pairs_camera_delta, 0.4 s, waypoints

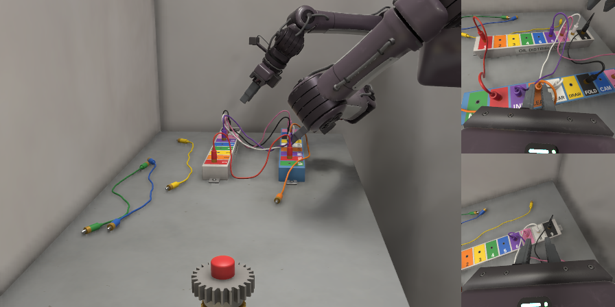R 48 -166 1591, -56 70 44, 36 -27 89, 27. L 170 -39 1448, -67 60 45, 36 -26 89, 13. Base. Camera 437, -1 -96 -28

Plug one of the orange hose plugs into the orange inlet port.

R: position x=+0 y=+0 z=+0 | L: position x=+1 y=+6 z=+2 rotation rx=-0.2 ry=+0.1 rz=-0.4 grip=-13 | base forward=+0 left=+0 turn_left=+0.0
